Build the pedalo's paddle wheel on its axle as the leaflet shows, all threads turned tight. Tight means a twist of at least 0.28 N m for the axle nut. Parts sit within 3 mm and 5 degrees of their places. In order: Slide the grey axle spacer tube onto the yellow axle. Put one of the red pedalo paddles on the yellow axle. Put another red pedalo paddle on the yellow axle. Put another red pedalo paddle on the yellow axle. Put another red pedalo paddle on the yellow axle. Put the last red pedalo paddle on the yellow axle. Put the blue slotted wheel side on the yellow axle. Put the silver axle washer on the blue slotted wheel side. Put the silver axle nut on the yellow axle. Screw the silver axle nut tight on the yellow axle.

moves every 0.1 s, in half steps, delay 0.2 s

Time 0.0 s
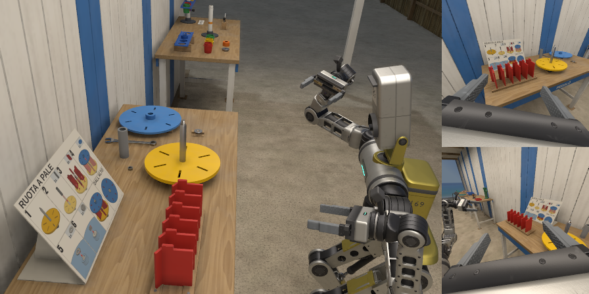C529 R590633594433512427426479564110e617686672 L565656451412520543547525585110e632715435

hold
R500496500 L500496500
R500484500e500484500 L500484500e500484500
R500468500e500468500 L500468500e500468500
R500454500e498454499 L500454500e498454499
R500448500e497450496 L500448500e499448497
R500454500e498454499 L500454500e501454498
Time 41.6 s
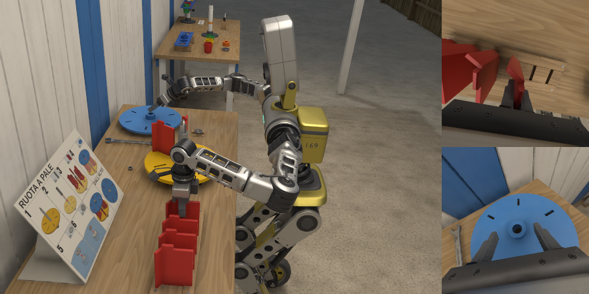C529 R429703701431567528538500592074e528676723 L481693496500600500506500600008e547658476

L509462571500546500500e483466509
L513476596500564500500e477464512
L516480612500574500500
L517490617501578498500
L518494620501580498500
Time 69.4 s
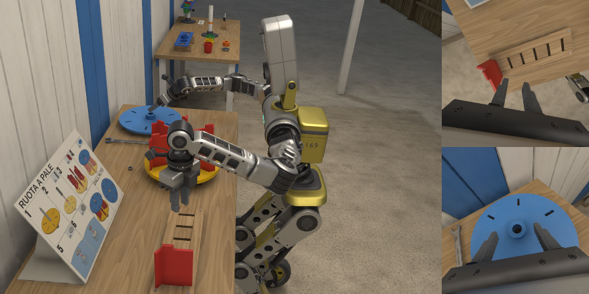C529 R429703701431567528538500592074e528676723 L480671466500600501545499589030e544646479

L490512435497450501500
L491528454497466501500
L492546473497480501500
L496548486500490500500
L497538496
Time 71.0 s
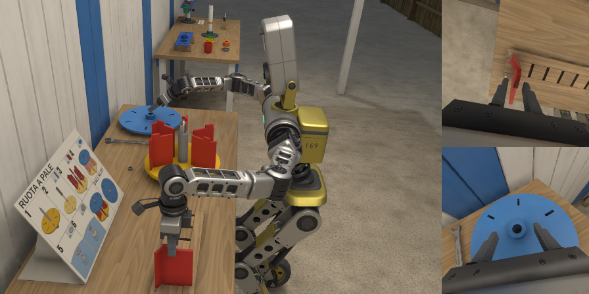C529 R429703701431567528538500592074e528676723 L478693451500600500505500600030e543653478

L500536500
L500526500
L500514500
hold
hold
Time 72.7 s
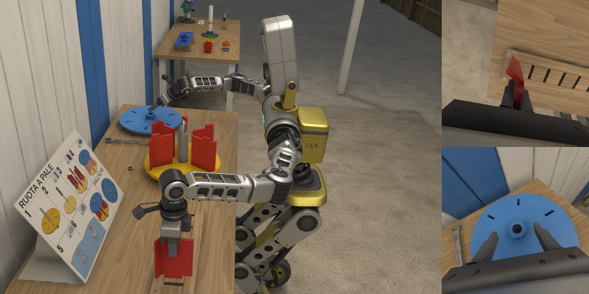C529 R429703701431567528538500592074e528676723 L478689452500600500502500600008e543653478

L494474602500460500500
L494480622502452501500
L494488631502450501500
L494496634503450499500
L493500633503450499500
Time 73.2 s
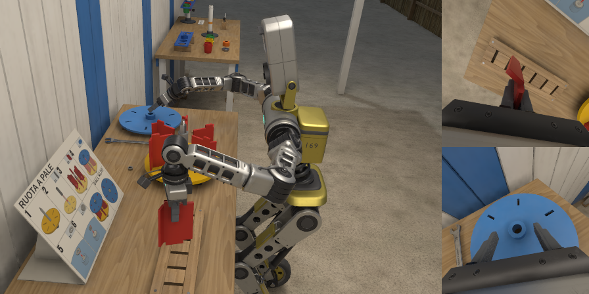C529 R429703701431567528538500592074e528676723 L476682480499600499466501594008e544652478

L493500633503450499500e473468515
L492500635503450499500
L493500636500450500500
L492502635500452500500
L492500635503452499500e446450543
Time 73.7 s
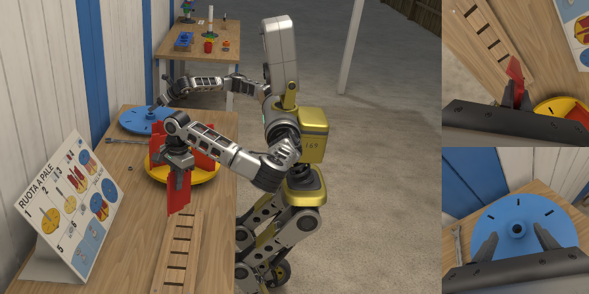C529 R429703701431567528538500592074e528676723 L475681516500600499427501569008e536644483

L492500635503452499500e443446553
L492500635502452501500e442446564
L494502631502454501500e442452571
L492500626502458501500e444456576
L493500612503464499500e452462574
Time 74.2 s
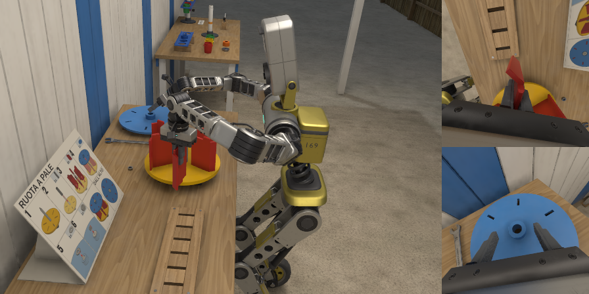C529 R429703701431567528538500592074e528676723 L473682551500600499405500531008e521631498

L494502597503468499500
L494514572502476501500
L495526550502484501500
L497532526502490501500
L500530509
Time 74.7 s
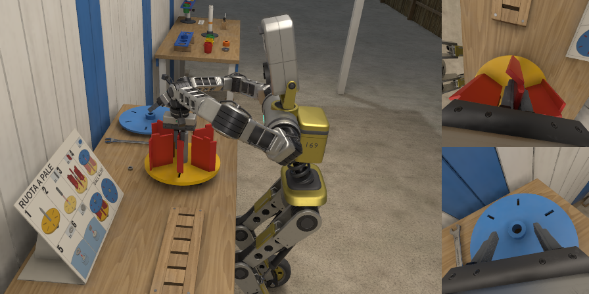C529 R429703701431567528538500592074e528676723 L471684574500600500400500506008e511624514

L500518500500500500500
hold
hold
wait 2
R491518504500502500500 L502502501
R481536510 L501506503
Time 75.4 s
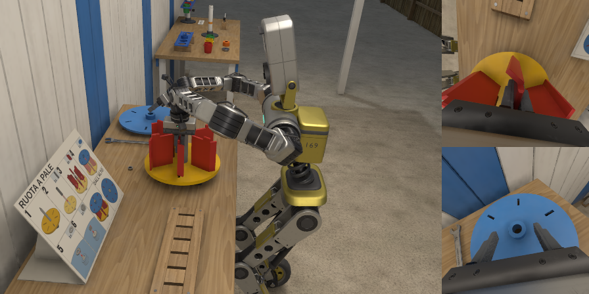C529 R429703701431567528538500592074e528676723 L471689575500600500400500504008e509626514

R476548510 L499514502
R477548508 L500518500
R483540506 L501518498
R490530506 L500518500
R496514503 L500510500
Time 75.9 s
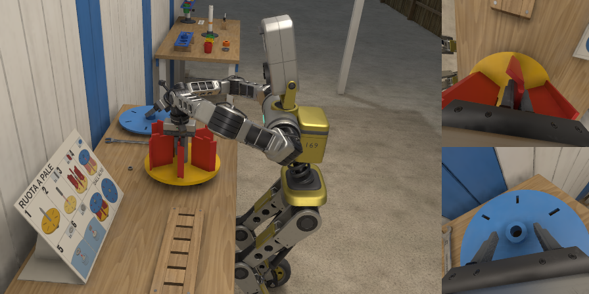C529 R423714704432567529539500592074e525680720 L471692575500600500400500504008e509627514

R500504500
hold
R500500500500500500460
R500500500500500500460
R500500500500500500460
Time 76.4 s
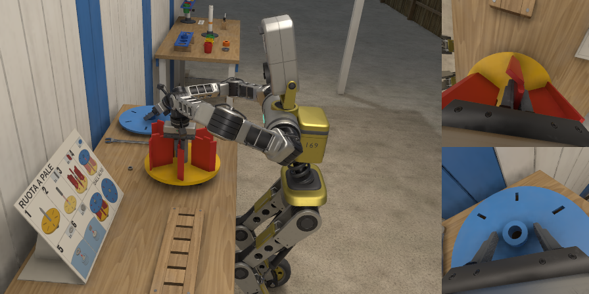C529 R423716704431567529539500592069e525681720 L471693575500600500400500504008e508627514

R500500500500500500460
R500500500500500500490
R500500500500500500490
R500500500500500500490
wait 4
L500500500
hold
hold
hold
L500500500500500500522
hold
hold
hold
